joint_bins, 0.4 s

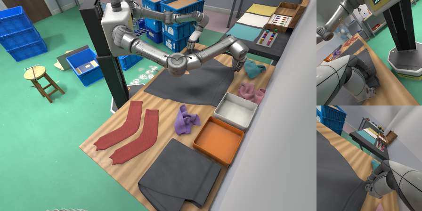R joints 63 55 -44 67 89 -65 -24, 796 -367 872, 0 0 -100, 74 68 0, 0, tips 19 50 131, 23 65 137, 6 60 136, -11 53 131. L joints 61 26 -42 87 100 -97 -66, 586 6 816, -3 -3 -100, 69 73 -4, 38, tips 15 -26 134, 25 -79 135, 6 -80 135, -11 -81 131. Torso joints 602. Base. Camera 262 -1200 1601, 0 63 -78, 99 -8 -7

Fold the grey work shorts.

128 128 128 128 128 128 128 0 128 128 128 128 128 128 128 128 128 128 128 128 128 127 128 129 128 129 129 93 129 124 128 128 131 128 128 130 128 128 131 128 128 128 128 128
